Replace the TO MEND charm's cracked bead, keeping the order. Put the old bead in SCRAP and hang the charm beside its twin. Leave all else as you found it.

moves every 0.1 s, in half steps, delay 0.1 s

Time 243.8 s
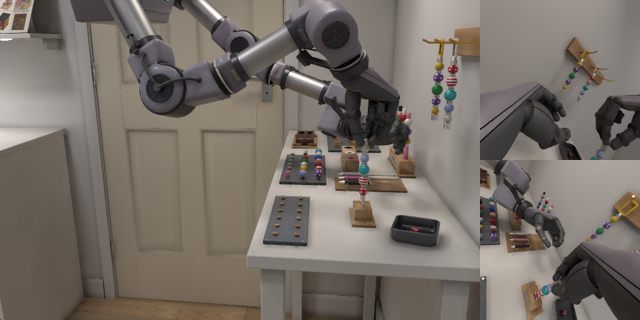C515 R556545451499600501595501532003t514537624i521555626m505556625r488541557l473539553e463526468 L573549475483519403407529522021t515471625i522435626m505435625r488435622l468435609e503505565

R503500501497614499500m500494497
R503500501498614501500
R501500502498614501500
R501498502498614501500
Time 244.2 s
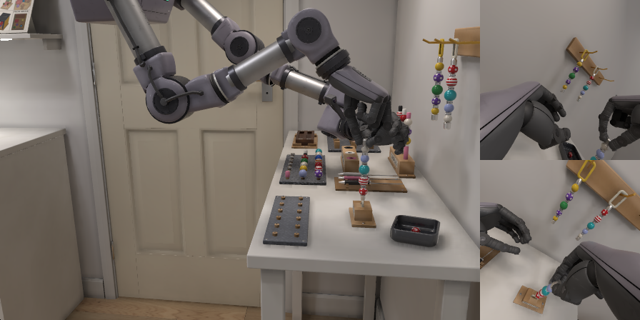C515 R556545451500600502587501450003t514537624i521555625m505556625r488542556l472540551e466527489 L573550475483519403407529522021t515471625i522435626m505435625r488435622l468435609e503505565

R503500501496610502500
R504500500496610502500
R503498501498614501500
R503498501499614503500t503511496r500501500
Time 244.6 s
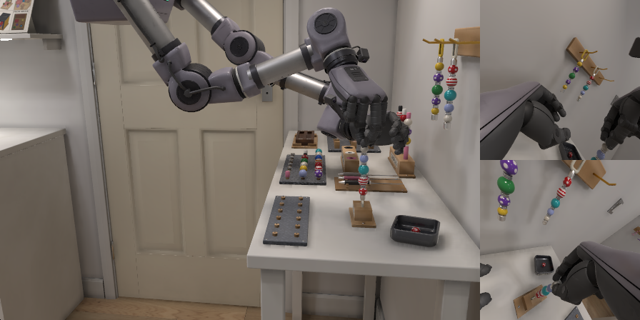C515 R557545451501600501522501403003t514537624i521555625m505556625r488542556l472540551e478520497 L573550475483519403407529522021t515471625i522435626m505435625r488435622l468435609e503505565

R502498499499602503500t502508498i500496499m500496498
Rt500502500i500499500m500499500r500499500
R498498501498498501500t499500500i500501500m500501500r500499500
R496502502500444500500t500500499
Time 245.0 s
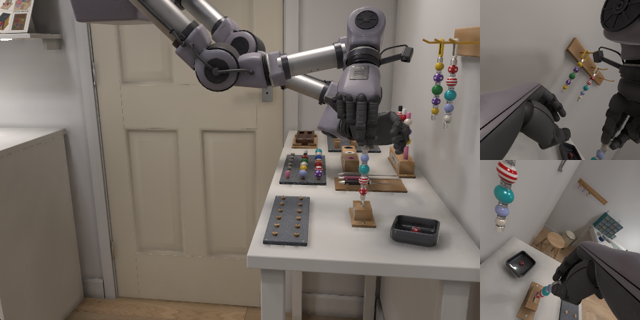C515 R557545451500600500469500405005t514536625i521556626m505556625r488542556l472540551e487513495 L574549475483519403407530522021t515471625i522435626m505435625r488435622l468435609e503505565

R499502503501406502500t500500499m500501500
R498500501501390502500t500499500i500501500m500501500
R498498501500388500500t500497500i500503500m500504500
R497500499499390498500t500495500i501506500m500505500r500499503l500499503
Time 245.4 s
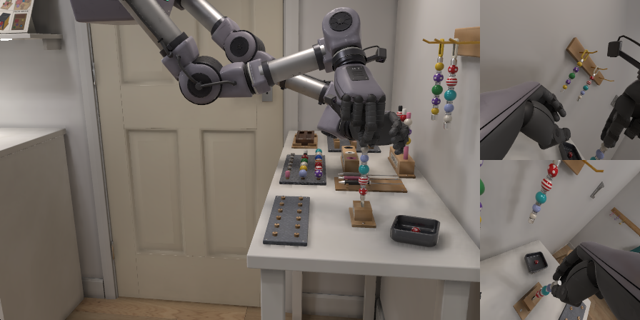C515 R557545451499600501534501406008t514534624i521557626m505558625r488542556l472540551e473523496 L573550475483519403407529522021t515471625i522435626m505435625r488435622l468435609e503505565

R497500499499388498500t501497500r500499505l500499504
R499500498500390500500i500503500r500500507l500499505
R500498500502390499500r500499506l500499505
R500498500502390499500r500499505
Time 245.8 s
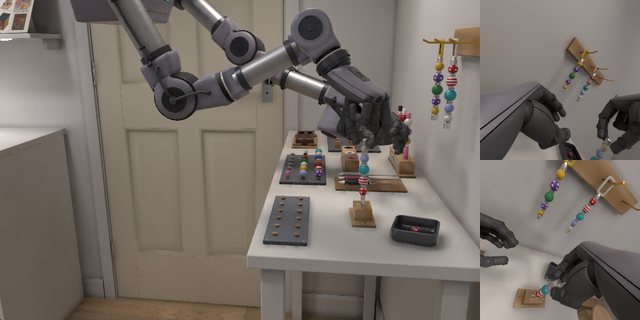C515 R557545451499600500592501460017t515531624i522563626m505562625r489541562l473538556e464528483 L573550475483519403407529522021t515471625i522435626m505435625r488435622l468435609e503505565

R500500500502390499500
R499498498502388499500l500500501
R499498498503388501500
R499498498503390501500
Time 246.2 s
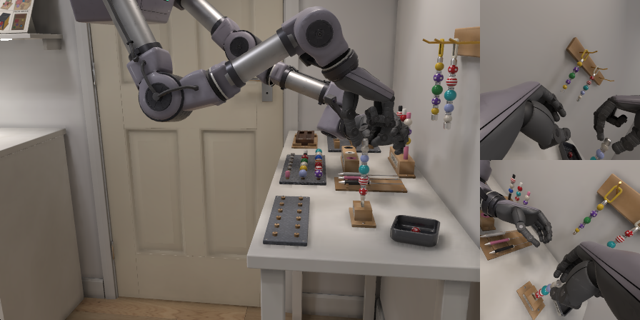C515 R556545451500600499592501539017t515531624i522563626m505563625r489540566l473538559e465523463 L573550475483519403407529522021t515471625i522435626m505435625r488435622l468435609e503505565

R501500497503388501500t500502500i500497500m500498500
R501498497503388501500t500504500i499494500m500495500
R502496499503398501500t500504500m500495500
R501496502503440501500t500504500i499494500m500494500
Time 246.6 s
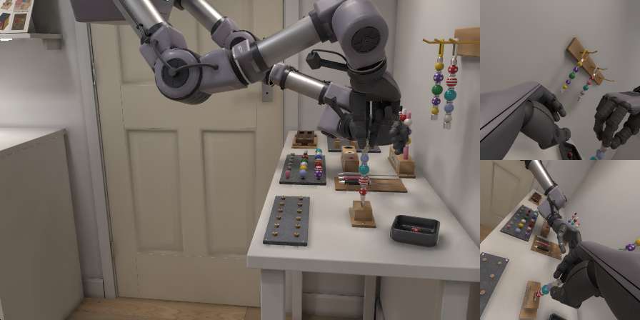C515 R556545450500600499534501594010t515533624i521559626m505559626r489540566l473538559e481510458 L573550475483519403407529522021t515471625i522435626m505435625r488435622l468435609e503506565

R499498503501478502500t500504500i499493500m500494500
Rt500499500m500494500
Rt500503499i500497498m500499499
Rt501509497i500497498m500498498r500500499l500500499
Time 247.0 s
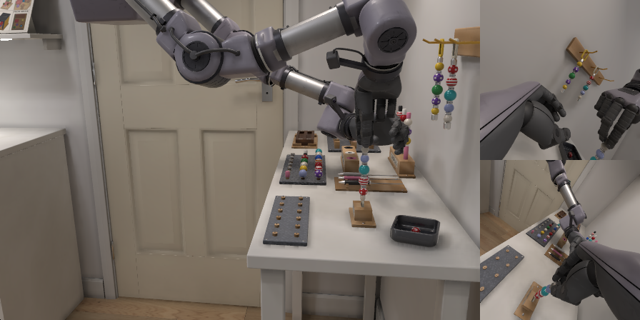C515 R556545451500600500517500599006t515533625i521554627m505554626r489540566l473538559e484508458 L573550475483519403407529522021t515471625i522435626m505435625r488435622l468435609e503505565

Rt502515496i500496498m500498498r500500497l500500497
Ri500495498m500496498
R500500500500512500500t501511496i499493497m500495497r500500497l500500498
R500502500500552500500r500500497l500500498
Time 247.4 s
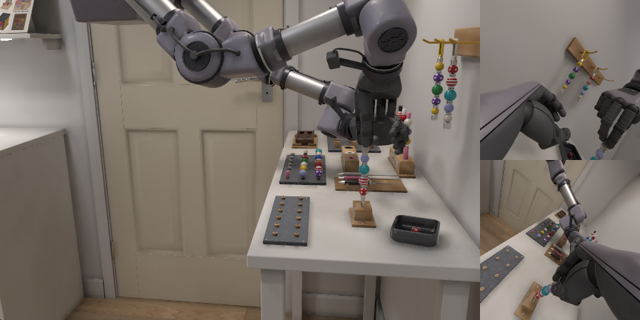C515 R556545451500600500518500598003t515536624i521555626m505555626r489540563l473538556e483509458 L573549475483519403407529522021t515471625i522435626m505435625r488435622l468435609e503505565

R497502499500592500500l500500498
R496502502500610500500r500500497l500500498
R499500503502614499500
R502500504501612497500i500495498m500496498r500501497l500501498
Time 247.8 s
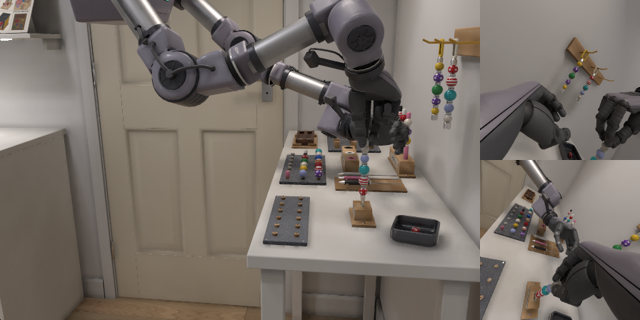C515 R556545451499600500574501567003t514536624i521554625m505555625r489540559l473538554e467521460 L573550475483519403407529522021t515471625i522435626m505435625r488435622l468435609e503505565

R502500504499614498500
R501500502499614498500
R501500502499616498500t502511497r500501499l500501498
R501500502498614501500
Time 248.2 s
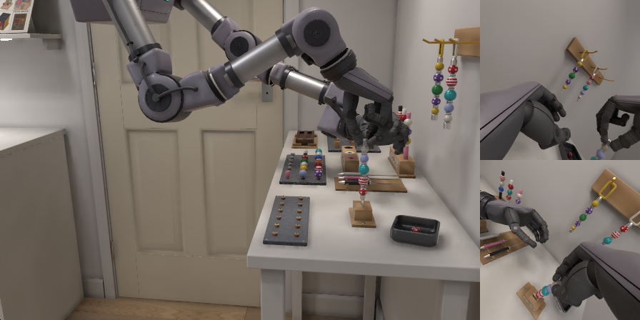C515 R556545451500600501599500490003t514536624i521554625m505555625r488541557l473539552e463528479 L573550475483519403407529522021t515471625i522435626m505435625r488435622l468435609e503505565

R501500502498612501500
R503498501498614501500m500495498r500501499l500501500
R503500501498614501500
R503500501499612503500
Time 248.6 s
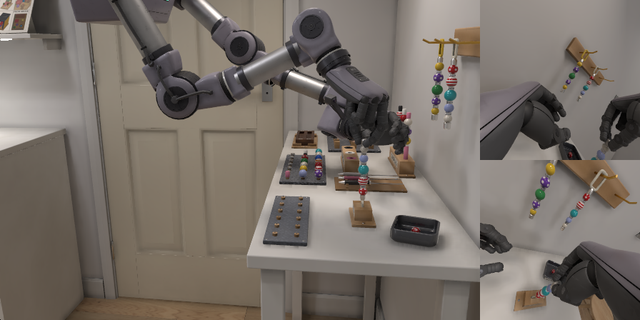C515 R557545451501600502560501420003t514536624i521554625m505555625r488542556l472540551e471525495 L573550475483519403407529522021t515471625i522435626m505435625r488435622l468435609e503505565

R503500501499612503500
R503500501499614503500
R500498500496600502500t502508498i500496499m500496499
R499498498496556502500t501502500i500499500m500499500
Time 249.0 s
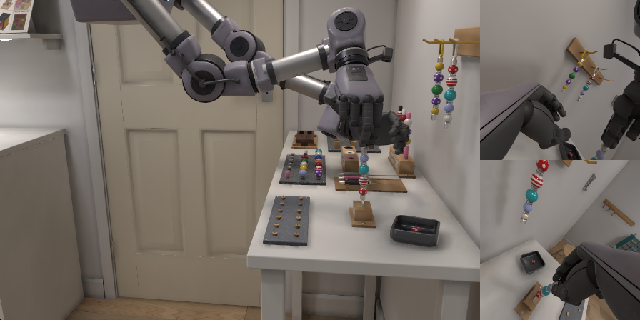C515 R557545451501600501482501402003t514536624i521554625m505555625r488543556l472540551e486514496 L573550475483519403407529522021t515471625i522435626m505435625r488435622l468435609e503506565

R500500500499500503500t500499500i500501500m500501500
R498502501501444502500
R499500503501406502500t500499499m500501499
R496500502500392500500i500501500m500501500
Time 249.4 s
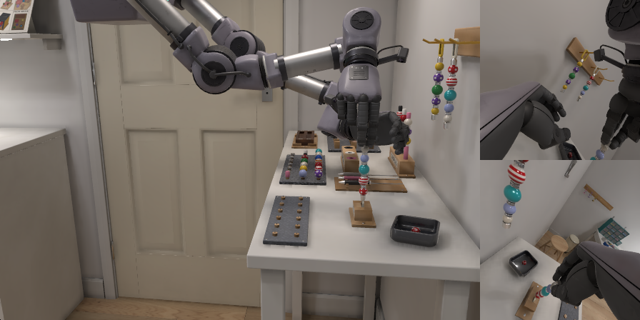C515 R557545451500600500495500400007t514534624i521556626m505556625r488543556l472540551e480519497 L573549475483519403407530522021t515471625i522435626m505435625r488435622l468435609e503505565

R498500501500392500500t500497500i500503500m500504500
R497500499499388498500t500496500i500504500m500504500
R499498498501388497500i500504500m500504500r500499502l500499502
R499498498502390499500t500499500i500504500r500499505l501498505
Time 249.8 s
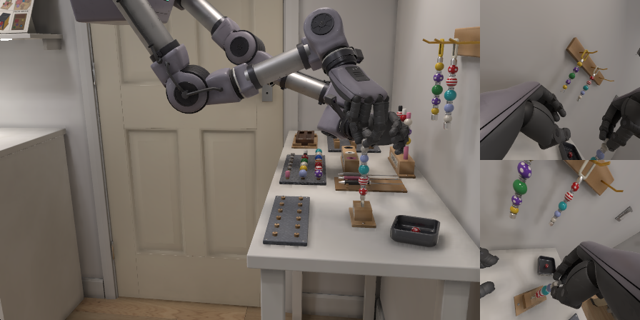C515 R557545451500600500569500427014t514531624i522559626m505560625r488543556l472540551e467527492 L573549475483519403407529522021t515471625i522435626m505435625r488435622l468435609e503505565

R500498500500390500500t500501500r500497506l501498506
R498500501500392500500m500501500r500498506l500499505
R498500501502388499500r500499505l500499503
R499498498503388501500l500499502
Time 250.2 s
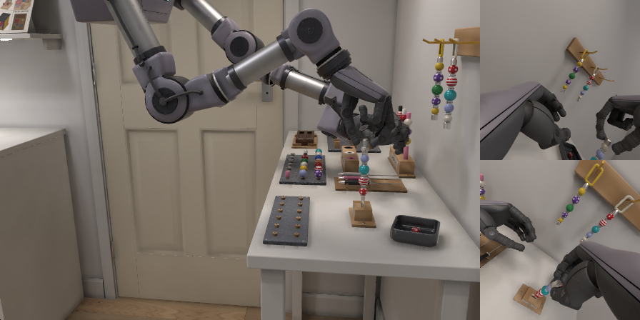C515 R556545451499600499600501499016t515531624i522562626m505562625r489540563l473538558e462527472 L573550475483519403407529522021t515471625i522435626m505435625r488435622l468435609e503505565

R501498497503388501500r500500502
R501498497503388501500l500500501
R499498498503390501500i500497500m500498500
R499498498503390501500t500503501i499494500m500495500
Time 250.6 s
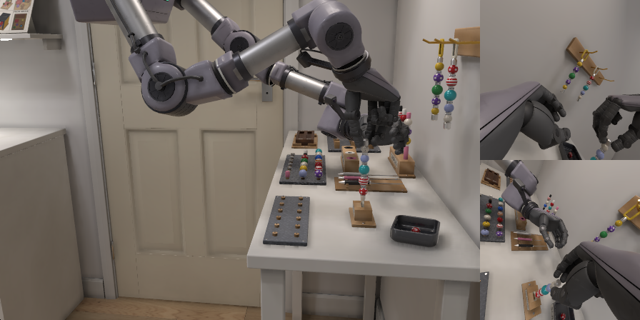C515 R556545451500600498568501573016t515531624i522562626m505562625r489540566l473537559e472517458 L573550475483519403407529522021t515471625i522435626m505435625r488435622l468435609e503506565

R502498499503400501500i499494500
R501498502503436501500t500504500i499493499m500495500
R499498503t500506500i499493500m500495500
Rt500504500m500495500
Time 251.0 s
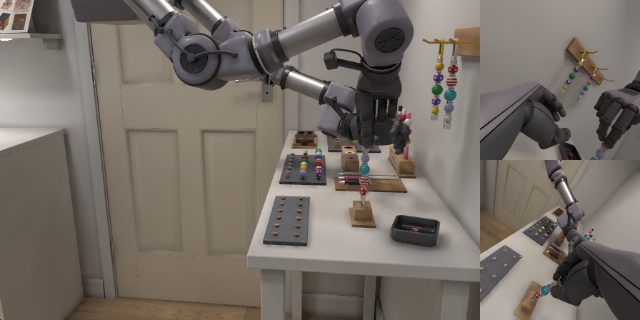C515 R557545451501600500518500598007t514534625i521555626m505557625r489540566l473537559e483508458 L574549475483519403407530522021t515471625i522435626m505435625r488435622l468435609e503505565

R499500498t501503499i500498499m500499499
Rt501508497i500497498m500498498r500501499l500500499
Rt502513495i500496497m500496497r500500497l500500497
Rt502511496i500498498
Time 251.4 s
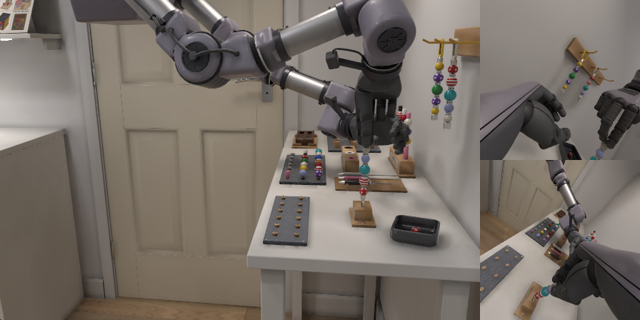C515 R556545451500600500518500598004t514535624i521552626m505555625r489540564l473538558e483508458 L573550475483519403407529522021t515471625i522435626m505435625r488435622l468435609e503505565

R500500500500514500500t502509498r500500497l500500497
R500500500500554500500r500500497l500500498
R500500500500592500500t501508498l500500498
R498500501500610500500t500509497i500495498r500500497l500500498
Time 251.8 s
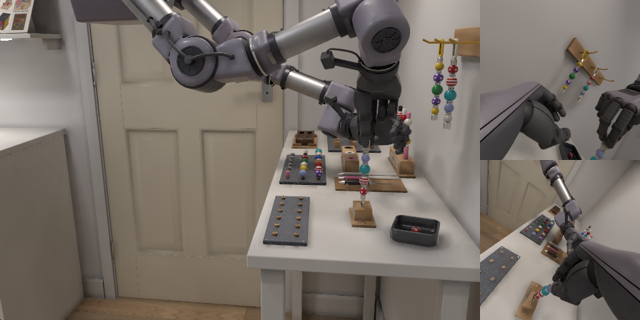C515 R556545450500600499543501590003t515536625i521554625m505556625r489540561l473538555e474515457 L573549475483519403407530522021t515471625i522435626m505435625r488435622l468435609e503505565

R499500503500612500500t500510497m500495498l500501498
R502500504501614497500t501511497i500494498r500501497l500501498
R502500504501612497500t501511496l500501498
R501500502500612500500m500494497
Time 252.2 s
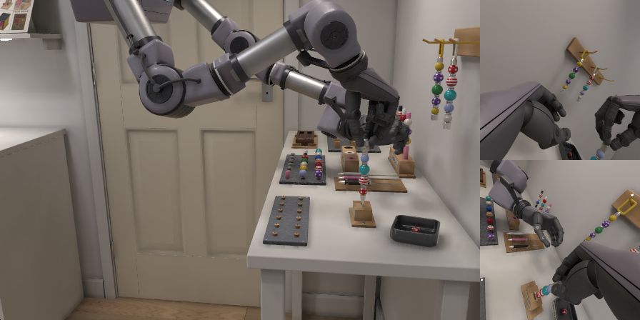C515 R556545451500600500596500529003t514536624i521553625m505556625r488541558l473538553e462526468 L573549475483519403407529522021t515471625i522435626m505435625r488435622l468435609e503505565

R501500502498612501500r500501499l500501499
R503500501498614501500
R503500501497614499500
R503498501496610502500r500502499l500501499
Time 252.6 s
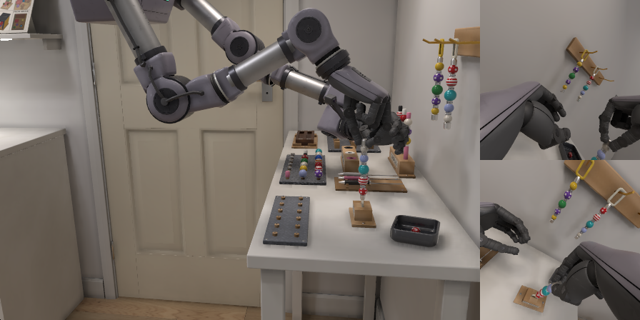C515 R557545451500600502586501448003t514536624i521553625m505556625r488542556l472539551e466527490 L573550475483519403407529522021t515471625i522435626m505435625r488435622l468435609e503505565

R502500504498612501500
R504498503498614501500
R503500501499612503500
R502498499499614503500
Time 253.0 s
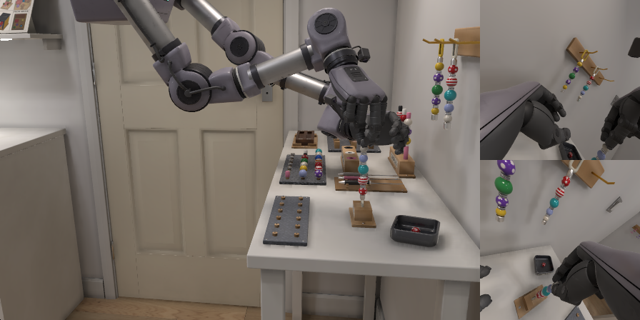C515 R557545451501600501520501402003t514536624i521553625m505556625r488543556l472540551e479520497 L573550475483519403407529522021t515471625i522435626m505435625r488435622l468435609e503505565

R502498499498598501500t501507498i500497499m500496498
R500498500497548504500t500502500i500499500m500499500
R498498501499492503500t500499500i500501500m500501500
R498500501501438502500
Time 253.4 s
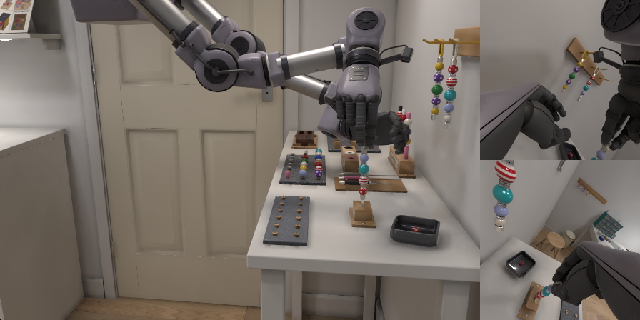C515 R557545451500600500469500405005t514535624i521554626m505556625r488543556l472540551e487514496 L573549475483519403407529522021t515471625i522435626m505435625r488435622l468435609e503505565

R498502501501404502500t500500499i500501500m500501500
R498500501500392500500t500499500i500501500m500501500
R498500501499390498500t500496500i500504500m500504500
R498500501499392498500t500495500i501507500m500505500r500498504l500499503
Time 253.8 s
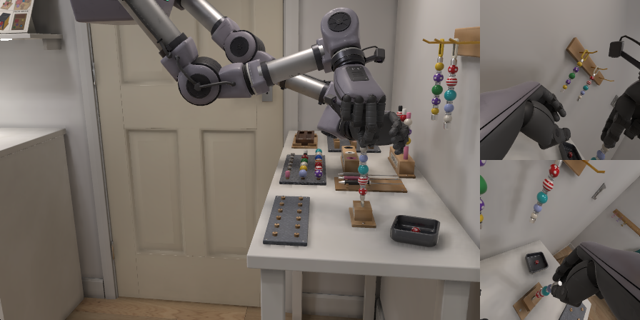C515 R557545451500600501536501407008t514534624i521555626m505558625r488543556l472540551e473524496 L573550475483519403407529522021t515471625i522435626m505435625r488435622l468435609e503505565

R498500501500388500500r500499505l500499504
R499498498500390500500t500499500r500499505l500499505
R499498498502390499500t501501500r500499505l500499505
R499500498502388499500r500499505l500499504
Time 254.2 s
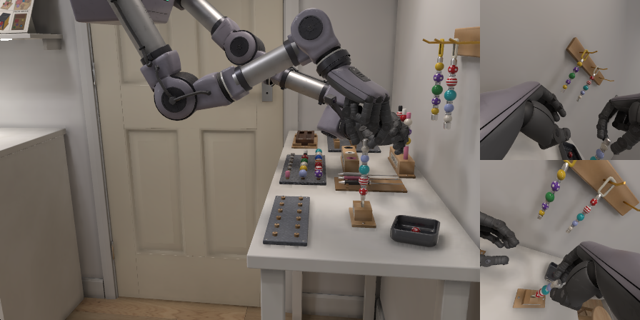C515 R557545451499600499592500462017t514530624i522562626m505563626r488542561l473539555e464528482 L573550475483519403407529522021t515471625i522435626m505435625r488435622l468435609e503505565

R500498500502388499500r500498504l500499503
R500498500503388501500
R499500498503390501500
R499498498503390501500
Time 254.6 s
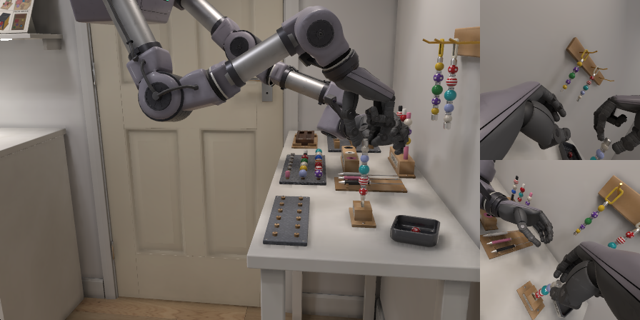C515 R556545451499600499591501542016t515531624i522562626m505563626r489540566l473538559e465522462 L573550475483519403407529522021t515471625i522435626m505435625r488435622l468435609e503505565

R499498498503390501500t500501501i500496500m500497500
R501498497503388501500t500504501i499494500m500494500
R502498499503402501500t500505500i499493500
R501496502503442501500t500507500i499493500m500494500
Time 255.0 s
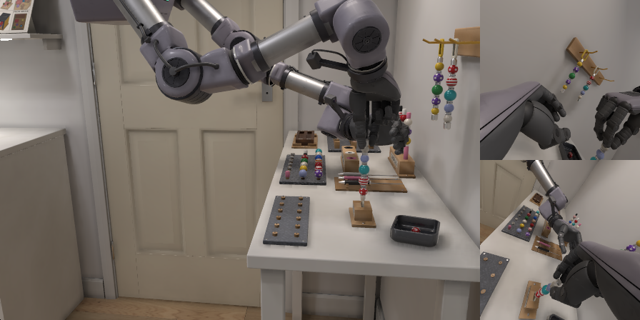C515 R556545450500600499533501594010t515533625i521558626m505559626r489540566l473538559e481510458 L573550475483519403407529522021t515471625i522435626m505435625r488435622l468435609e503506565

Rt500507499i499493499m500494499
Rt500501500i500498499m500497500
Rt500506497i500496498m500498498
Rt501511496i500494498m500497498r500501498l500500498
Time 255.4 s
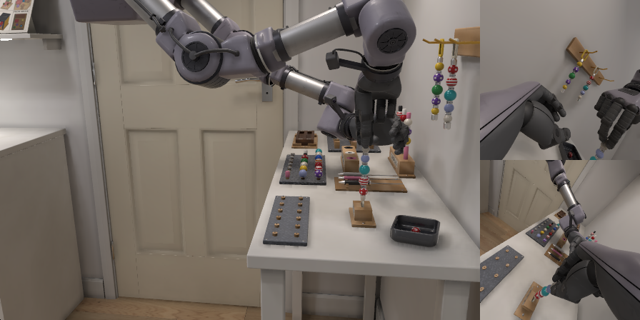C515 R556545451500600500517500598005t515534625i521554626m505555626r489540566l473538559e483508458 L573550475483519403407529522021t515471625i522435626m505435625r488435622l468435609e503505565

R500500500500514500500t501515495i499493498m500495497r500500497
R500502500498556501500t501513496r500500497l500500497
R497502499498594501500m500494497r500500497
R496502502500608500500r500500497l500500498
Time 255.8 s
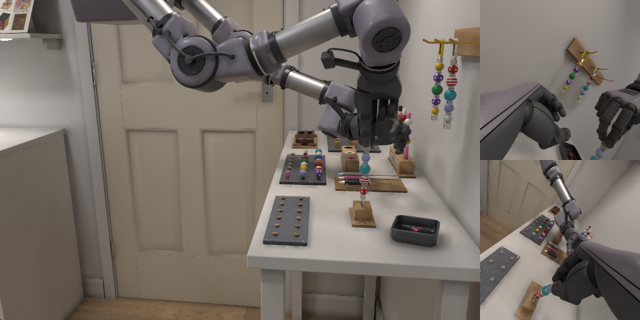C515 R556545451499600499543501590003t515536624i521553626m505556625r489540563l473538556e475515457 L573549475483519403407530522021t515471625i522435626m505435625r488435622l468435609e503505565

R499500503502614499500r500500497l500500498
R502500504501614497500
R502500504499612498500r500501497l500501498
R501500502499612498500
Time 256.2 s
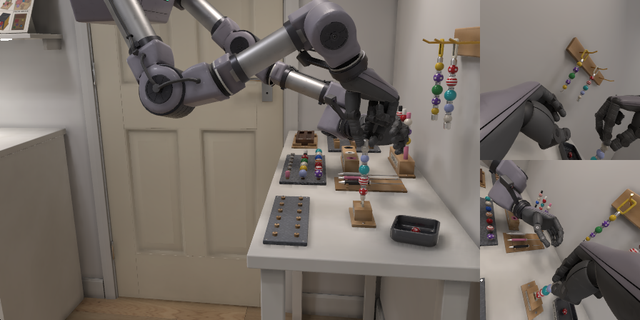C515 R556545451499600500596501529003t515536624i521553626m505556625r489540559l473538554e463526469 L573549475483519403407529522021t515471625i522435626m505435625r488435622l468435609e503505565

R503500501499612498500r500501498l500501498
R503500501498612501500
R501500502498614501500r500501499l500501498
R501500502498614501500
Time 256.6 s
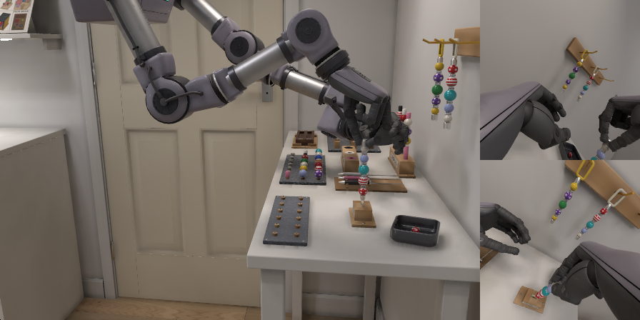C515 R557545451500600502586501448003t515536624i521553626m505556625r488541557l473539552e466527490 L573550475483519403407529522021t515471625i522435626m505435625r488435622l468435609e503505565

R503500501499612503500
R503498501499610503500
R503498501496610502500
R503500501496612502500
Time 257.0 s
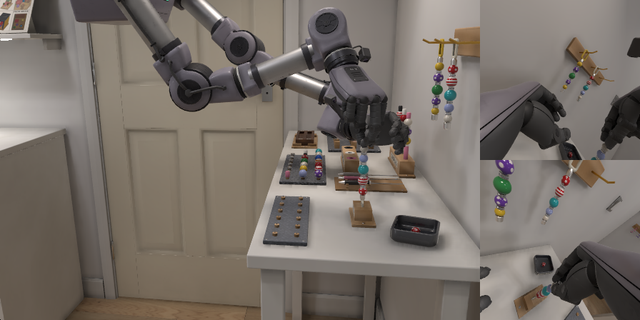C515 R557545451501600501509501400003t515536624i521553626m505556625r488542556l472540551e479520497 L573550475483519403407529522021t515471625i522435626m505435625r488435622l468435609e503505565

R502498499499596503500t501508497i500496498m500496498r500501500
Rt500502500i500499500m500499500r500501500
R498498501501494502500t500499500i500501500m500501500r500499500
R497502504500438500500r500499500
